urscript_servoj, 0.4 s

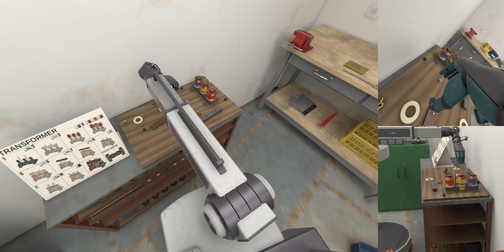R joints -11 88 189 -37 -82 82, 762 33 152, 1 -1 -100, 38 -93 1, 67, tips 15 7 122, 21 89 123, 4 89 123, -13 89 120, -28 90 104. Torso joints 689. Base. Camera 22 149 837, 54 -18 -82, -32 -95 0
servoj([-0.1966, 1.5440, 0.189, -0.6482, -1.4321, 1.4387])
rq_move(71)
set_thumb([0.015, 0.007, 0.122])
set_index([0.021, 0.089, 0.123])
set_middle([0.004, 0.089, 0.123])
set_ring([-0.013, 0.089, 0.120])
set_little([-0.028, 0.090, 0.104])
set_torso([0.689])
set_base([0.000, 0.000, 0.0000])

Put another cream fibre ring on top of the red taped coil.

servoj([-0.2764, 1.4317, 0.185, -0.6578, -1.3863, 1.5614])
rq_move(70)
set_ring([-0.013, 0.088, 0.120])
set_base([0.000, 0.000, 0.0003])
